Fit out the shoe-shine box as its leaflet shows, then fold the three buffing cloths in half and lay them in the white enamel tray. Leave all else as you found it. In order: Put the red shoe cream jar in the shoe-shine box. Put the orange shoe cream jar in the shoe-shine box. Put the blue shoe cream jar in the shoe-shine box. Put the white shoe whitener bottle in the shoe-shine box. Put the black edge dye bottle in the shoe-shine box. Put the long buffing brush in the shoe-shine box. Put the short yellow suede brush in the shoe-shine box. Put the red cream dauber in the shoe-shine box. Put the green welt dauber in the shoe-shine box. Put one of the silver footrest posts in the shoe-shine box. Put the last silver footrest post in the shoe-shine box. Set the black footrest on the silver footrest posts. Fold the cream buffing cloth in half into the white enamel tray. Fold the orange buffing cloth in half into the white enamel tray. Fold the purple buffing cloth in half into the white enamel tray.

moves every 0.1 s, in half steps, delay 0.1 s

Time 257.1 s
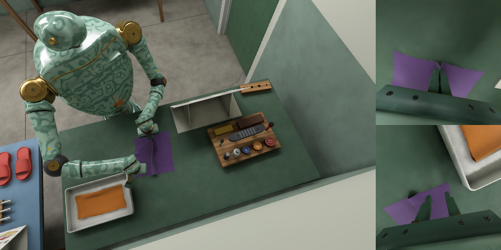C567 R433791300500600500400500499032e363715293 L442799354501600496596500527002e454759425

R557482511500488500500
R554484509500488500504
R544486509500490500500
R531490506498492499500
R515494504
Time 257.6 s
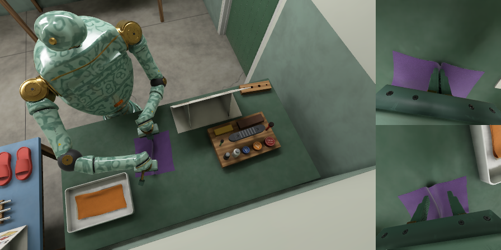C567 R446787302499600500401499489044e376714299 L442799354501600496596500527002e454759425

R504498501
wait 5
R498500499
hold
hold
hold
R505508504500498500496
R508518506500496500491
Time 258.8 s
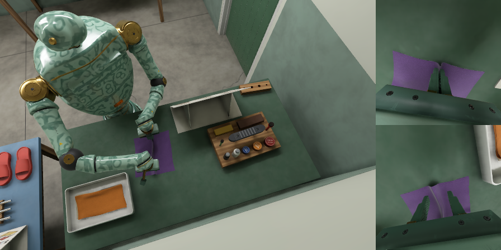C567 R447787302500600500401500488044e378714300 L442799354501600496596500527002e454759425

R511526511500494500500
R514530511500492500500
R513536510
R506538505
R503530502
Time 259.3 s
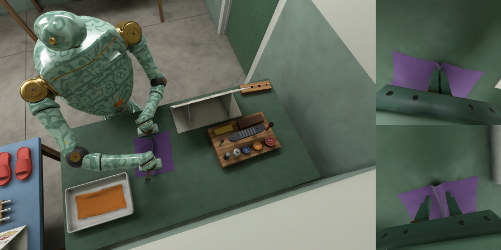C567 R450794304499600500401499483035e381718304 L442799354501600496596500527002e454759425

R502522501
R500510500
hold
hold
R499502502
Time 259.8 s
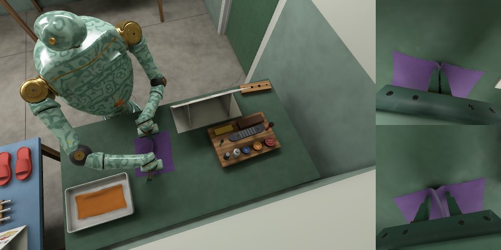C567 R451799304499600500401499483035e382721306 L442799354501600496596500527002e454759425

R500504503500498500500
R502506501
R500506500
R498506499500500500497
R498506499
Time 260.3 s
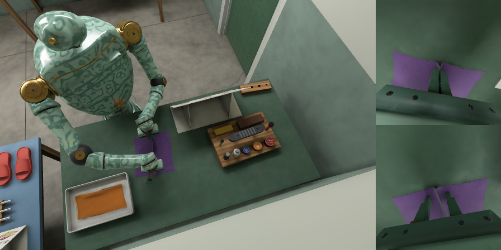C567 R451800305499600500402499482035e383722306 L442799354501600496596500527002e454759425

hold
hold
R497506500500502500494
hold
hold
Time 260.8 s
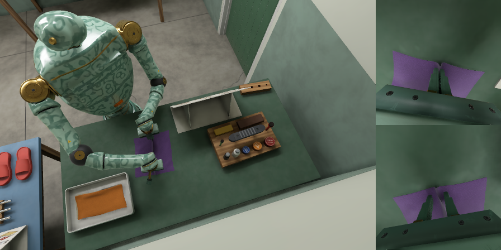C567 R451800305500600500402500483027e382722306 L442799354501600496596500527002e454759425

hold
R497506500500500500492
hold
hold
hold
R498506499500500503493
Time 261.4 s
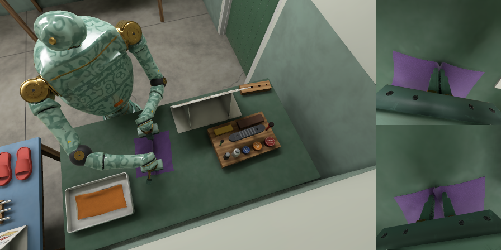C567 R451800305501600500402500483020e382722306 L442799354501600496596500527002e454759425

hold
hold
R497506500500500500500
R497504500500500500494
R497506500500500500494
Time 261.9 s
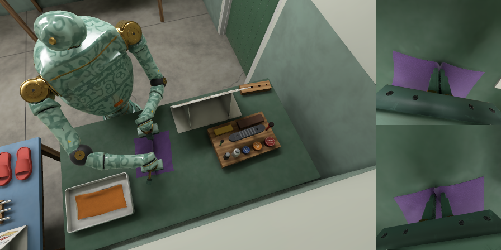C567 R451800305500600500402500483004e383722306 L442799354501600496596500527002e454759425

R498506499500500500495
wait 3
R498504499
hold
hold
R498506499
hold
hold
R498494499 L500492500
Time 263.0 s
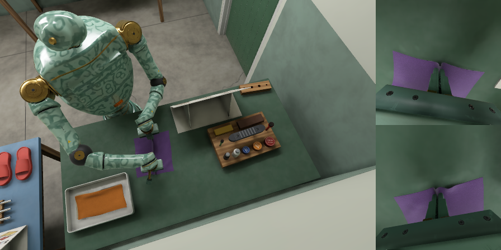C567 R451800305500600500402500483002e382722306 L442799354501600496596500527002e454759425

R498480499 L500480500
R500462500 L498464499
R499450502 L498454499
R499446502 L498450499e523482483
R500446500 L500452500e542472482
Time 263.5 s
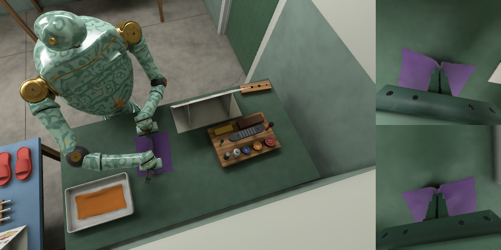C567 R451792305500600500402500483002e381718304 L442792353501600496596500527002e455758424

R500446500 L500452500e553462480
R497448500 L500452500e557456478
R497448500 L500450500e558450477
R495448496 L500452500e557446475
R490450493502504501500 L500452497e552442475
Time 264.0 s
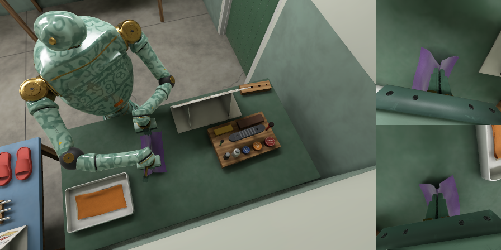C567 R450778305500600500402500483002e379711300 L442779353502600496596500527002e467748419

R486454489500508500500 L500454493e544442473
R480458487498512499500 L500454487502508501500e530448470
R473460482500516497500 L499456484501518498500e522450469
R470462480501518498500 L499458479502522497500e517450465
R469464478501518498500 L500460474502522497500e508454466
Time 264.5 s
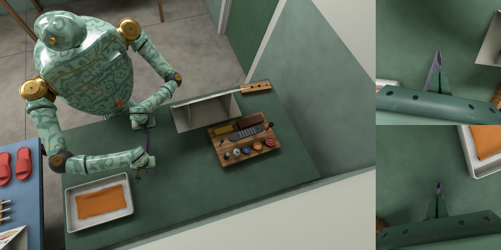C567 R446767301502600499400502493002e374704295 L442768351502600497598499519002e477734412

R470464477500518497500 L499460472501522498500e501460466
R470462477500518497500 L499460472500524497500e502458468
R469464478501518498500 L498460473501524496500e502454468
R467464477500518497500 L499460472501524496500e499458469
R467464477500518497500 L499460472501522498500e494466472
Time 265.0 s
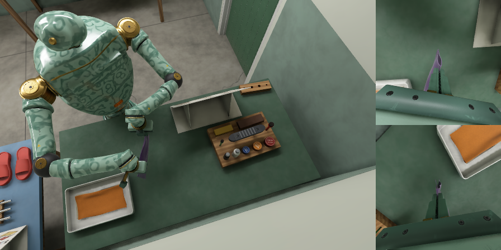C567 R438757295504600499400504509002e365698290 L442758343504600498600495498002e479722403

R468462476500518497500 L498460473501524498500
R470462477501518498500 L501460473501524496500
R469464478501518498500 L501462473501524496500e494456475
R469464478500518497500 L499460472501522496500
R470464477500518497500 L499462472500522497500
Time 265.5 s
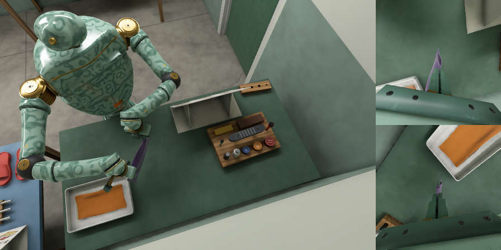C567 R430748288507600499403507525002e355693287 L442748336507600498597493477002e477713396

R475470483498514499500 L499470479501518498500
R483478489500510500500 L500478487501512498500
R492490494500506500500 L500486493498506499500e499484494
R497496498
L499500502500502500500
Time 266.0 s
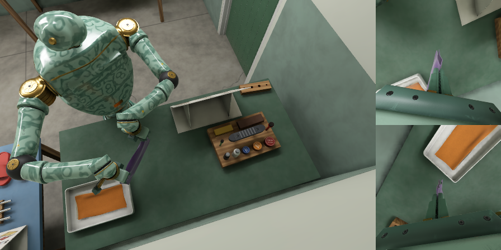C567 R425743285508600497406508534002e349689286 L442742331508600498594492466002e475706392

L500500503
hold
hold
hold
hold
B500500499
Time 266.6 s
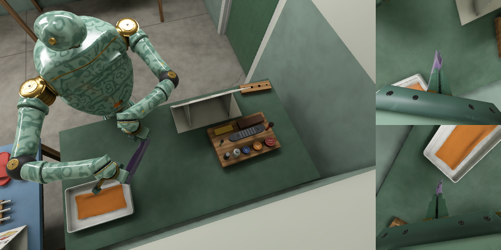C567 R425742285508600497406508534002e349689286 L442742331508600498594492466002e475706392

B500500493
B500500481
B501500467
B501500455
B502500444
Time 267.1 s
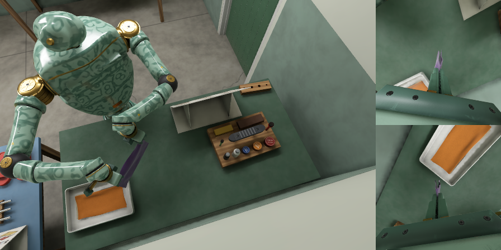C567 R416742281508600497409508540002e342689288 L437742327508600497591492460002e474706386

B502500435
B502499428
B502499423
B502500420
B501500420
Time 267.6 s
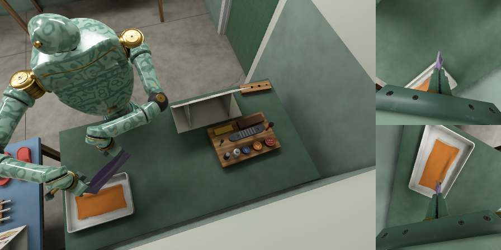C567 R382743274507600495421508561002e313689298 L413742313507600496578492438002e464706363

B502499423
B502499428
B502500435
B501500444
B501500455
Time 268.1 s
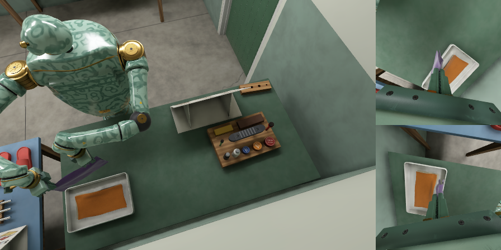C567 R345743275506600494440509579002e284689317 L385742305506600494560492420002e447706340

B501500467
B500500481
hold
hold
hold
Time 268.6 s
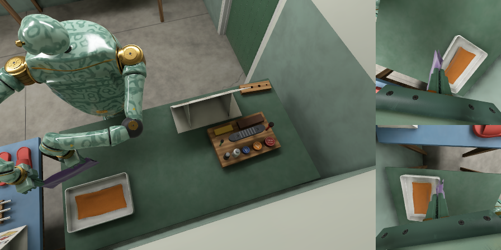C567 R334743278505600493447508584002e274689327 L376742305505600493553492416002e439706332

hold
hold
hold
hold
hold
